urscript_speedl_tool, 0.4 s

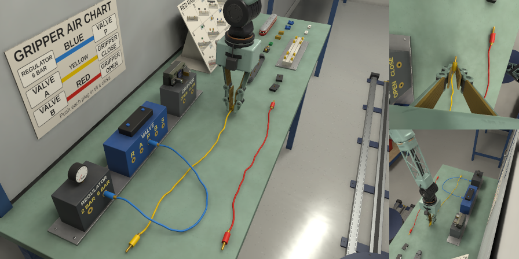R 135 702 977, 0 100 0, 89 0 -46, 13. Base. Camera 750, 0 64 77, 100 0 0

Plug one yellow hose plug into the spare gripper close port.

speedl(in_tool([0.000, -0.028, -0.070, 0.00, 0.02, -0.65]), a=5)
rq_move(255)
set_base([0.000, 0.000, 0.000])
